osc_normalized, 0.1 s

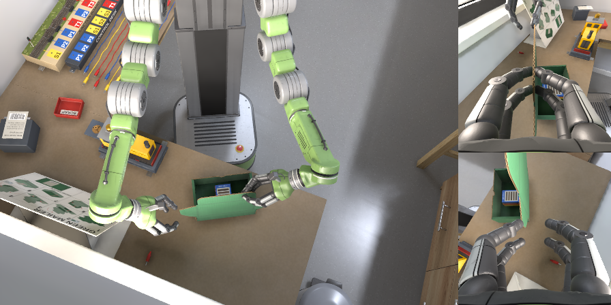R 687 -174 1043, -3 57 -82, 100 5 0, 34, tips 18 -25 147, 18 25 146, -18 25 146, -18 -25 147. L 640 75 1058, 9 -86 -50, -99 -4 -10, 0, tips 19 5 146, 18 -8 146, -18 -7 146, -18 6 146. Base. Camera 991 -36 2281, -38 5 -92, 8 100 2

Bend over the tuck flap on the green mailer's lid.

[0.000, 0.000, 0.000, 0.000, 0.000, 0.000, 0.45, 0.000, 0.000, 0.000, 0.000, 0.000, 0.000, 0.000, 0.000, 0.000, 0.000, 0.000, 0.000, -0.016, 0.001, -0.007, -0.004, -0.113, 0.000, 1.00, 0.000, 0.000, 0.000, 0.000, 0.000, 0.000, 0.000, 0.000, 0.000, 0.000, 0.000, 0.000, 0.000, 0.000, 0.000]
